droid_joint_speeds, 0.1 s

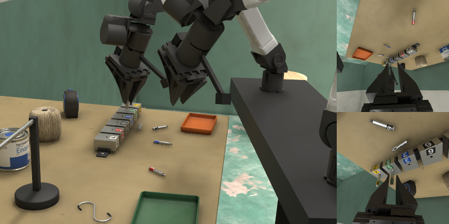R joints 25 36 82 53 115 70, 477 -143 64, 30 -32 -90, 73 69 0, 18. L joints 29 -3 121 26 74 -21, 358 98 142, 36 -52 -78, 82 57 0, 24. Camera 419 1121 461, -4 -95 -32, -100 2 4

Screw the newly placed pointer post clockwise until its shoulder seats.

[-0.18, -0.34, 0.59, -0.93, -0.79, -2.37, 0.76, 0.00, 0.00, 0.00, 0.00, 0.00, 0.00, 0.68]
